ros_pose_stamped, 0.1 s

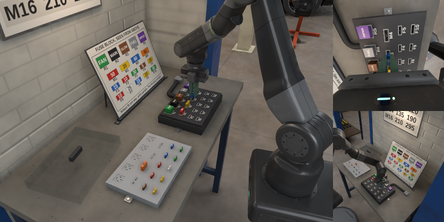R 436 -346 57, 0 0 -100, -98 18 0, 8. Base. Camera 279 631 653, 23 -79 -58, -96 -27 -1
pose: {position: {x: 0.4365, y: -0.3463, z: 0.0567}, orientation: {x: -0.640, y: 0.768, z: -0.001, w: 0.001}}
gripper: {position: 0.0078}
base: {forward: 0.0000, left: 0.0000, turn_left: 0.000}

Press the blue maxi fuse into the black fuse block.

pose: {position: {x: 0.4371, y: -0.3464, z: 0.0469}, orientation: {x: -0.640, y: 0.768, z: -0.002, w: 0.002}}
gripper: {position: 0.0000}
base: {forward: 0.0001, left: 0.0000, turn_left: 0.000}
